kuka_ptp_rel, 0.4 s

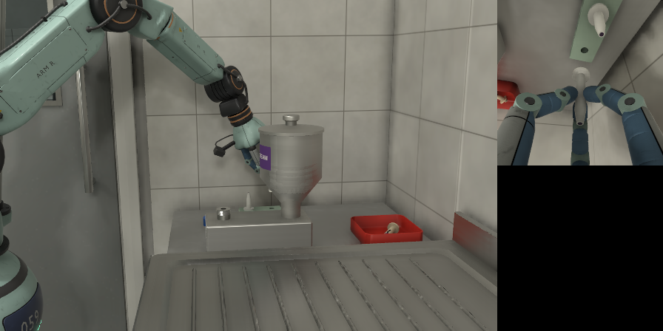R joints -45 37 82 -30 33 -16, 504 452 122, 43 16 -89, 10 97 22, 8, tips 0 -12 146, 11 7 146, -10 6 145. Torso joints 278. Base. Camera 459 -824 412, 0 98 -21, 100 0 -1

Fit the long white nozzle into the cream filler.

PTP_REL {A1 3.01, A2 -10.27, A3 12.87, A4 6.71, A5 0.56, A6 -10.29}
GRIP(0.0)
